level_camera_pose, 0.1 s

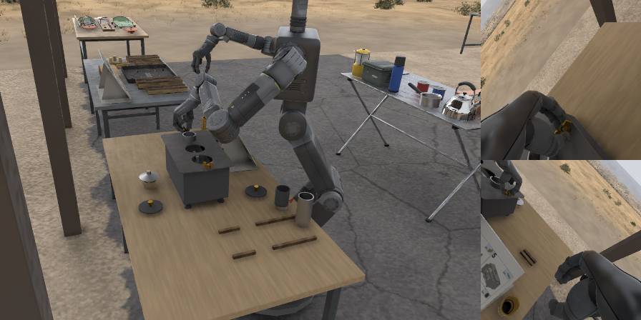R -172 541 2059, 0 100 0, -79 0 -61, 34, tips 15 22 124, 24 71 125, 6 72 125, -10 40 66, -21 39 60. L -209 677 1605, 9 99 -7, 99 -8 13, 9, tips 14 -35 124, 24 -59 125, 6 -59 125, -10 -43 56, -22 -42 51. Base. Camera 883, 2 45 89, 100 -4 0
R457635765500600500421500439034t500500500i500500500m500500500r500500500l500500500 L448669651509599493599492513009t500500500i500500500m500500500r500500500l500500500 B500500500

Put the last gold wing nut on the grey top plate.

L448670652509599494599492513000t501485495i498508497m500509496l501500500
